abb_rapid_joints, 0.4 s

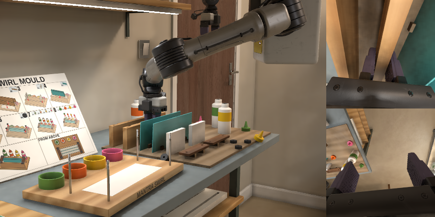R joints 32 131 -38 130 118 -70 40, 250 -500 396, 0 0 -100, -49 -87 0, 94. L joints 70 20 -98 94 69 -77 -39, 469 28 69, 0 0 -100, -89 46 0, 21. Torso joints 620. Base. Camera 305 1608 388, 8 -98 -16, -100 -8 0
T_ROB_R: MoveAbsJ [31.6,131.0,-38.1,129.8,117.9,-69.9,39.9], vmax, fine, tool0;
T_ROB_R: g_MoveTo 94.0;
T_ROB_L: MoveAbsJ [69.5,19.5,-98.4,94.3,69.1,-76.9,-38.9], vmax, fine, tool0;
T_ROB_L: g_MoveTo 21.4;
Set_torso [619.8];
Set_base [0.0,0.0,0.0];

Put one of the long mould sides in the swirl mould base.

T_ROB_L: MoveAbsJ [69.9,19.7,-98.1,94.8,69.4,-77.4,-38.8], vmax, fine, tool0;
T_ROB_L: g_MoveTo 9.3;
Set_base [-0.1,-0.2,0.0];
